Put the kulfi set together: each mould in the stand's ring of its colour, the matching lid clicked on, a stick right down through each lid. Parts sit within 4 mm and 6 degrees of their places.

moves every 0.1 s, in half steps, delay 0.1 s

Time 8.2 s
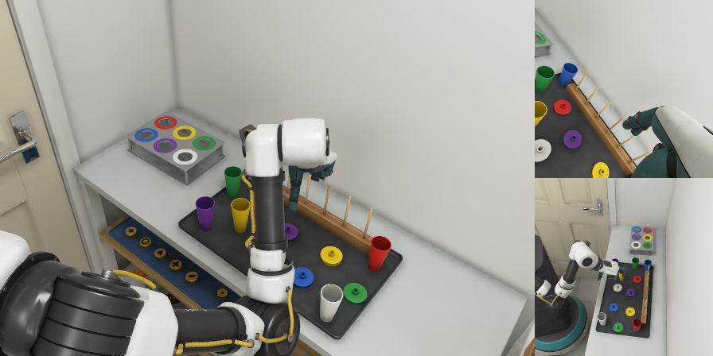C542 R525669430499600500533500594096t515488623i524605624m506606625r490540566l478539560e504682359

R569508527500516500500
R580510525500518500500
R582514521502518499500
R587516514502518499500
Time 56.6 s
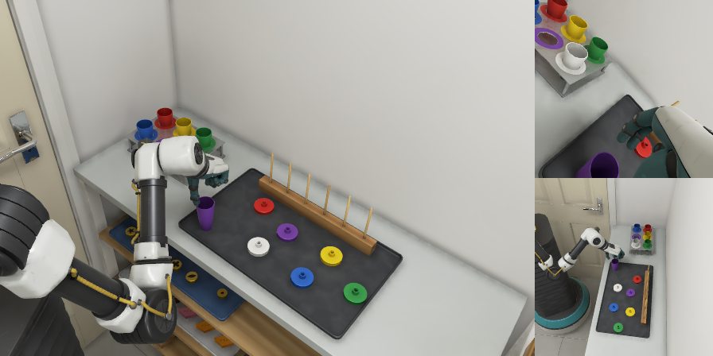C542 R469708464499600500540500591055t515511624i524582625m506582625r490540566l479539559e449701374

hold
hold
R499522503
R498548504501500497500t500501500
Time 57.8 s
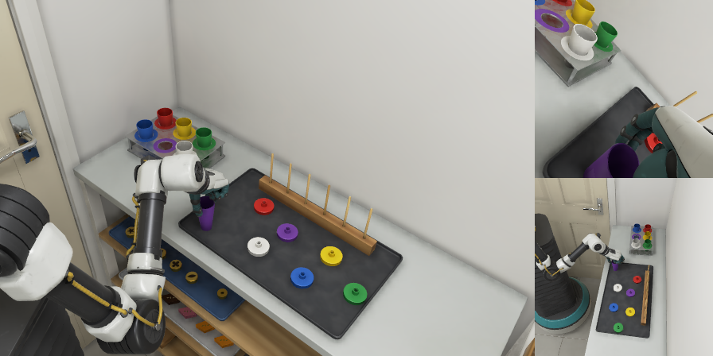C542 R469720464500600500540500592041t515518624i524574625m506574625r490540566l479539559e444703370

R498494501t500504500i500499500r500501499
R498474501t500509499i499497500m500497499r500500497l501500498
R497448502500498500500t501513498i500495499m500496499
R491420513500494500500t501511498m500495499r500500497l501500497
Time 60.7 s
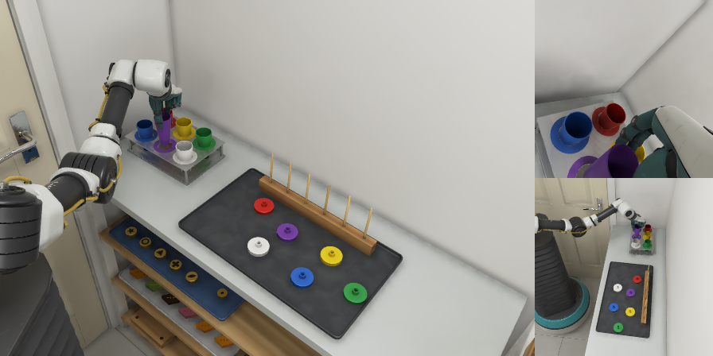C542 R435707531500600500503500600038t515520624i523573625m506573625r490542556l478542551e416671430

R498554497
R499536498t500509499i500496499m500496499r500501500
R499518498t500503500i500499500m500499500
Rt500499500i500501500m500501500r500499500
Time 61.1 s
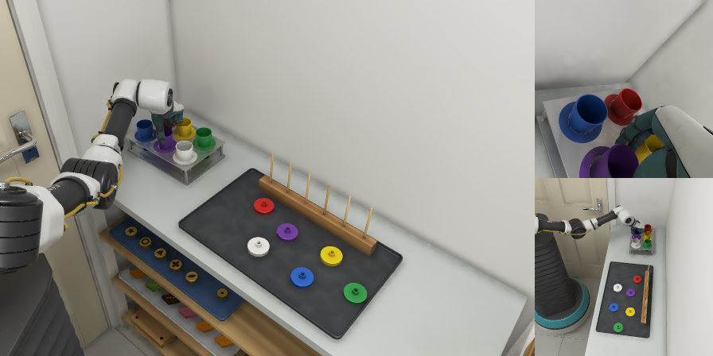C542 R435719531500600500503500600038t515520624i524573625m506573626r490542556l478542551e416672429

Rt500497500i500504500m500503500r500499500
Rt500495500i500505500m500505500
Rt500492500i500508500m500509500r500499504l501498504
R496496498t500495500i500506500m500507500l500499503
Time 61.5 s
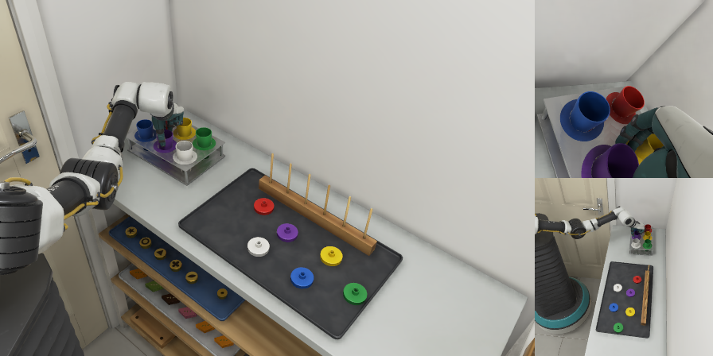C542 R435719531500600500503500600046t515516625i524577625m506577626r490542556l478542551e416672429

Rm500504500r500499507l501498506
R496480498i500501500l500499502
R498458497t500504500i500498500m500497500r500500506l501499505
R513444480500506500500t500513500i500488500m500488500
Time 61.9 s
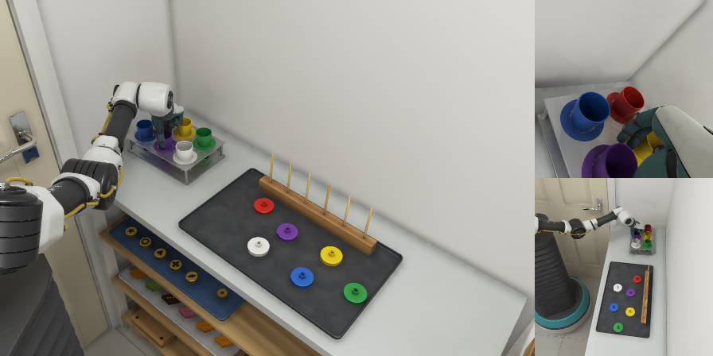C542 R435717531500600500503500600056t515512624i524582625m506582626r490540563l478540556e416672429

R533442455500516500500m500488500
R551454435500524500500t500511500i500488500m500487500
R562468423500526500500t500501499i500498499m500498499
R566482418499528498500t500499500i500498500m500498500
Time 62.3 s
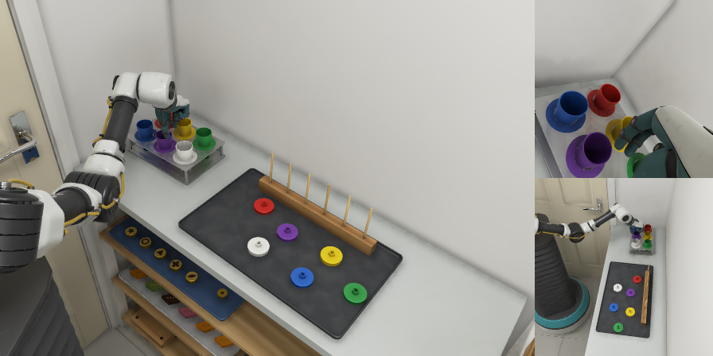C542 R444706520500600501516499599029t515525625i524569626m506569626r490540566l479539559e419682422

R566490418497530499500t500503500i500497500m500497500
R566494418498530501500t500503500m500496500
R565496416500532500500t500505500
R565498416499532498500t500504499i500497499m500497499r500500499
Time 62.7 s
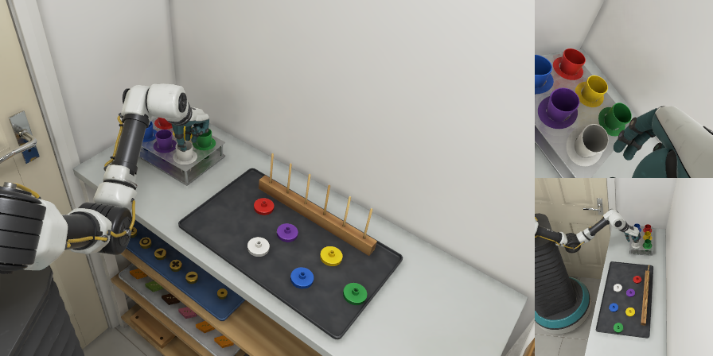C542 R458705502500600501538500593025t515526624i524566625m506566625r490541566l479539559e427692410

R566496418499532498500t500501500i500499500m500499500
R566496418498534501500
R565496419498534501500t500499500m500501500
R565496419500534500500m500501500
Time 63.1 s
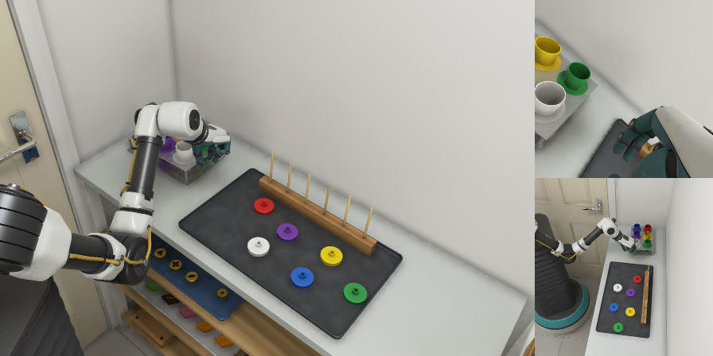C542 R473705484500600500560500580022t515528624i524565625m506565625r490540566l479539559e438697397

R565496419500532500500
R565500419499532498500r500500501
R565502419499532498500
R563512420500530500500
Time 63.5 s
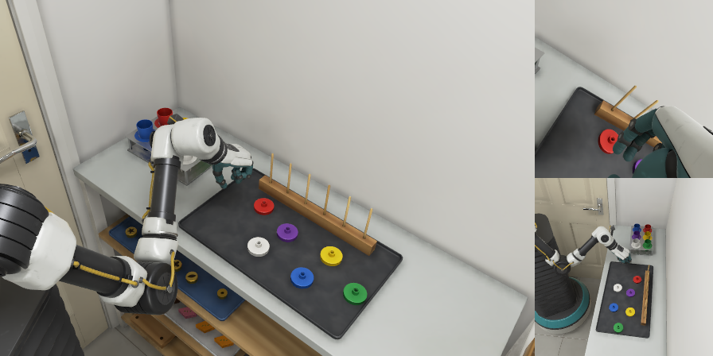C542 R488705466500600500578500563022t515528624i524565625m506565625r490540566l479539559e454696380

R561526424500528500500
R549546436498526501500
R537566450498526501500
R524570471499522498500
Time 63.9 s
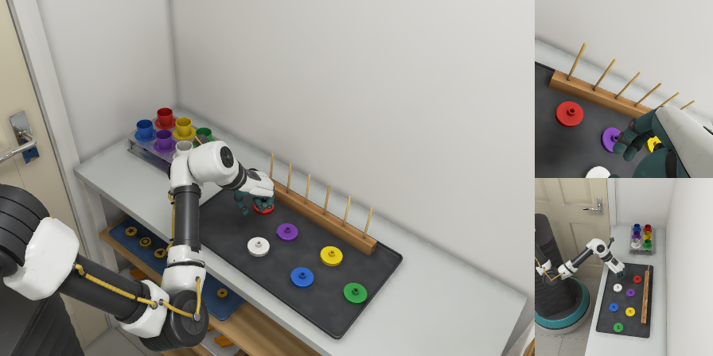C542 R501714450500600500589500545022t515528624i524565625m506565625r490540566l479539559e465692363

R509558487499514498500
R501536497500508500500
hold
hold
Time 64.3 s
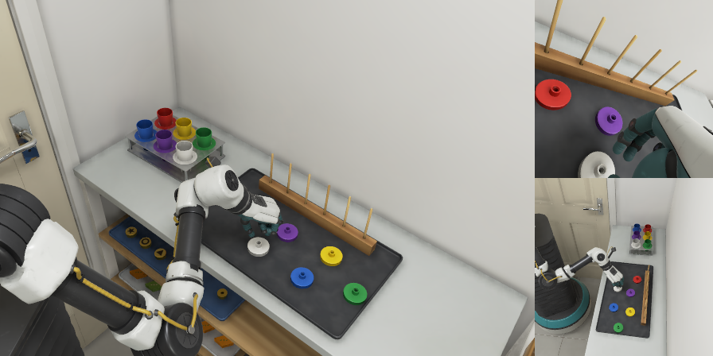C542 R503725448500600500593500536022t515528624i524565625m506565625r490540566l479539559e461695362

hold
R498518501
R498538504
R498540504t500504499i500498499m500498499r500500499
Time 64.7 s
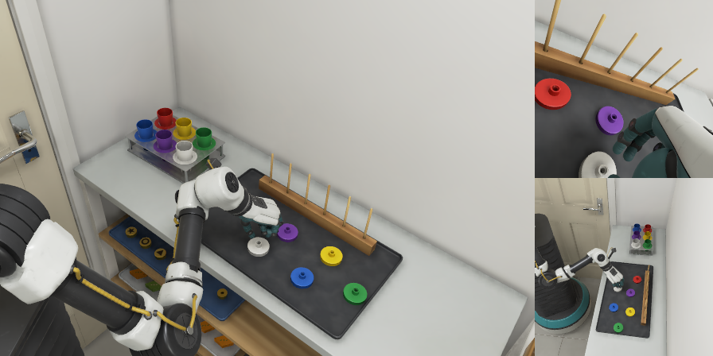C542 R503728448500600500593500536022t515528624i524565625m506565625r490540566l479539559e459696362

R497530502t500503500i500495500m500496500
R497518499m500496500
R499506498t500502501m500496501
Rt500502501i500495500m500496500
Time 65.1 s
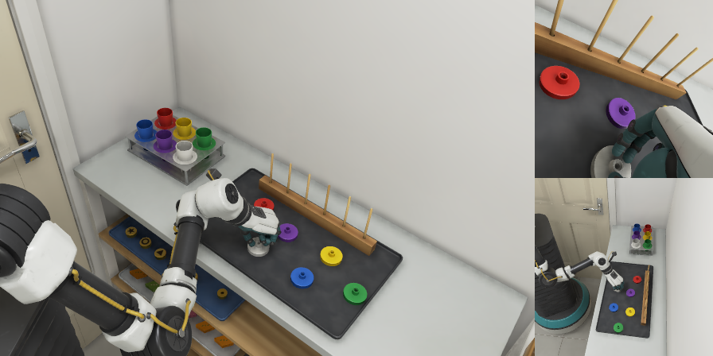C542 R503734448500600500593500536015t515531624i524561625m506562625r490540566l479539559e457698362

Rt500503500i500495500m500495500
Rt500505500i500495500m500495500
Rt500501500i499500500m500495500
Rm500497500
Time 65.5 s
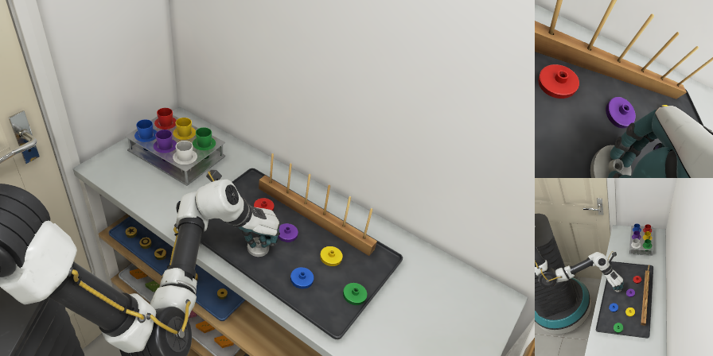C542 R503734448500600500593500536010t515532625i524557626m506557626r490540566l479539559e457698362

Rt500507498i499495498m500498498
Rt501512496i499492497m500497497r500500497l500500498
Rt500510497i499493498m500498498
Rt501510497m500497499r500500497l501500497
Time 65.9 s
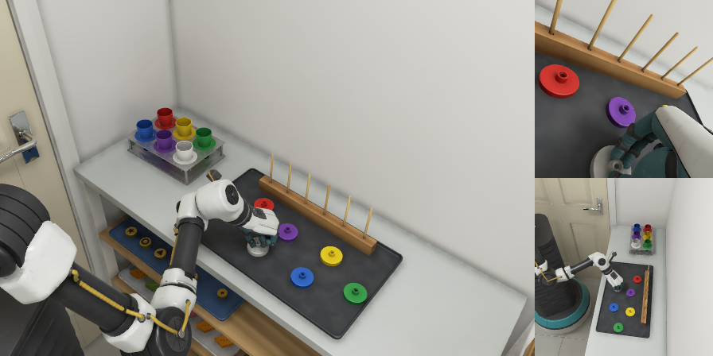C542 R503734448500600500593500536008t515533624i524557625m506556625r490540564l479539558e457698362

Rt501510497r500500497
Ri499493498m500496498l501501498
R498494501t501511497r500500497l500500498
R497474502499496498500l500500498
